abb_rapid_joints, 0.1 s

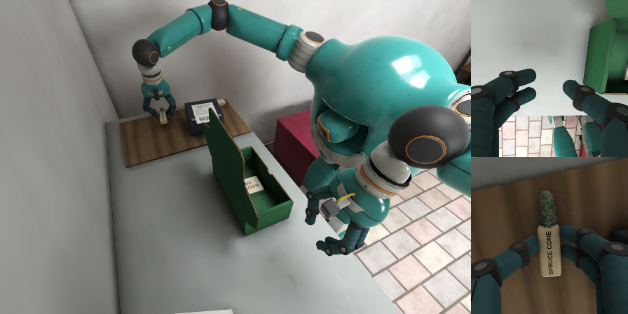R joints 119 85 -99 85 -82 86 39, 539 -447 55, -4 -18 -98, -96 27 -1, 20, tips 0 -19 145, 12 18 147, -12 18 147. L joints 99 85 -49 126 -80 87 -28, 446 202 135, 22 -16 -96, -12 -98 14, 29, tips 0 23 145, 12 -23 146, -12 -22 146. Torso joints 394. Base. Camera 690 300 530, -38 -61 -70, -85 53 0
T_ROB_R: MoveAbsJ [119.5,85.3,-99.4,85.0,-81.8,85.9,38.8], vmax, fine, tool0;
T_ROB_R: g_MoveTo 20.0;
T_ROB_R: Set_thumb [0.0,-19.0,145.5];
T_ROB_R: Set_index [11.5,17.9,146.9];
T_ROB_R: Set_middle [-11.5,18.2,146.9];
T_ROB_L: MoveAbsJ [99.3,85.0,-49.5,126.3,-80.0,86.7,-28.0], vmax, fine, tool0;
T_ROB_L: g_MoveTo 28.9;
T_ROB_L: Set_thumb [0.0,23.5,145.0];
T_ROB_L: Set_index [11.5,-22.5,146.2];
T_ROB_L: Set_middle [-11.5,-22.5,146.1];
Set_torso [394.4];
Set_base [0.0,0.0,0.0];

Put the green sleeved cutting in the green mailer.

T_ROB_R: MoveAbsJ [123.5,87.0,-97.2,86.0,-81.1,92.0,38.7], vmax, fine, tool0;
T_ROB_R: g_MoveTo 5.3;
T_ROB_R: Set_thumb [0.0,-12.7,143.4];
T_ROB_R: Set_index [11.5,12.2,145.4];
T_ROB_R: Set_middle [-11.5,13.9,145.6];
T_ROB_L: g_MoveTo 28.8;
T_ROB_L: Set_thumb [0.0,23.6,145.0];
T_ROB_L: Set_index [11.5,-22.3,146.1];
T_ROB_L: Set_middle [-11.5,-22.6,146.0];
Set_base [-0.1,0.1,0.0];
